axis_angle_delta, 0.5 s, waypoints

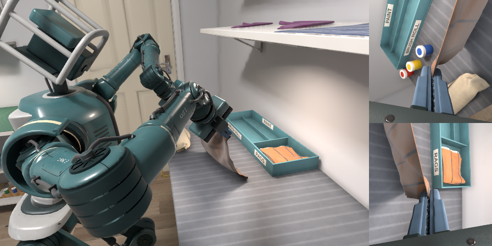R 485 -108 198, 56 44 -70, 69 21 69, 2. L 418 110 197, 61 31 -73, -70 -23 -68, 2. Base. Camera 303 -709 498, 10 92 -39, 99 -13 -7

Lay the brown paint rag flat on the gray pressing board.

right position: -6.9 -2.2 -9.8; rotation: -0.32 0.95 0.01 25.4; gripper: 0.0
left position: -6.9 -2.3 -9.7; rotation: -0.31 0.95 0.00 25.3; gripper: 0.0
